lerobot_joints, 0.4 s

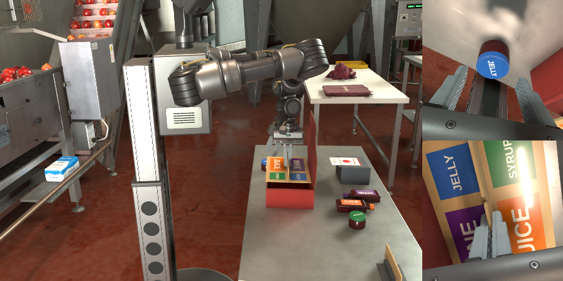R joints 101 -4 -120 107 -68 8 117, 410 -63 124, -3 -21 -98, -99 16 0, 2. L joints 86 25 -110 108 -69 12 4, 380 160 81, -37 -8 -93, 20 -98 0, 64. Torso joints 804. Base. Camera 148 -1401 705, -1 94 -34, 100 0 -4
{"right_j1.pos": 101.2, "right_j2.pos": -4.2, "right_j3.pos": -119.7, "right_j4.pos": 107.5, "right_j5.pos": -68.4, "right_j6.pos": 7.7, "right_j7.pos": 117.4, "right_grip.pos": 2, "left_j1.pos": 86.0, "left_j2.pos": 24.8, "left_j3.pos": -110.3, "left_j4.pos": 108.2, "left_j5.pos": -68.6, "left_j6.pos": 11.8, "left_j7.pos": 3.7, "left_grip.pos": 58, "t1.pos": 803.9, "forward.pos": 0.0, "left.pos": 0.0, "turn_left.pos": 0.0}

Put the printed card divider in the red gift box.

{"right_j1.pos": 96.0, "right_j2.pos": -5.0, "right_j3.pos": -123.0, "right_j4.pos": 102.8, "right_j5.pos": -66.9, "right_j6.pos": 3.6, "right_j7.pos": 114.4, "right_grip.pos": 0, "left_j1.pos": 86.0, "left_j2.pos": 24.8, "left_j3.pos": -110.3, "left_j4.pos": 108.2, "left_j5.pos": -68.6, "left_j6.pos": 11.8, "left_j7.pos": 3.7, "left_grip.pos": 58, "t1.pos": 803.9, "forward.pos": 0.0, "left.pos": 0.0, "turn_left.pos": 0.0}
